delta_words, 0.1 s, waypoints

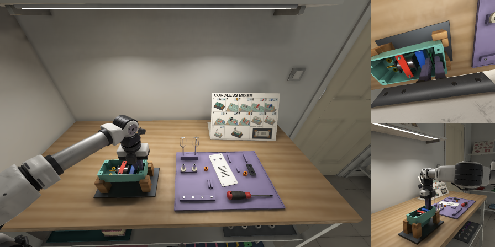R -204 516 377, 0 100 0, 100 0 2, 10. Base. Camera 637, 0 60 80, 100 0 0

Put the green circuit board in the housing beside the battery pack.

R left 1 down 1 tipaway 0 close 6 B500500500
